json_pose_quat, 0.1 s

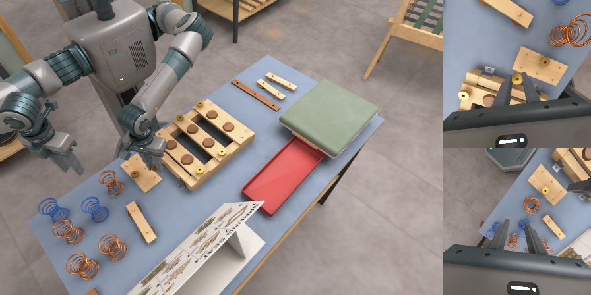R 445 -427 1056, 0 0 -100, 86 52 0, 41. L 546 -219 937, 0 0 -100, -87 -50 0, 27. Base. Camera 1087 -396 1771, -42 39 -82, 70 71 -2
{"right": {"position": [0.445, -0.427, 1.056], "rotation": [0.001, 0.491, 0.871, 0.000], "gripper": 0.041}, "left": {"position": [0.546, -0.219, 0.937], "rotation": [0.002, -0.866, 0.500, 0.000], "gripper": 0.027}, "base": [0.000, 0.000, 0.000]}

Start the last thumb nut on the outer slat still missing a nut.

{"right": {"position": [0.461, -0.357, 1.056], "rotation": [0.000, 0.355, 0.935, 0.001]}, "left": {"position": [0.567, -0.161, 0.981], "rotation": [-0.001, -0.956, 0.293, -0.001], "gripper": 0.014}}
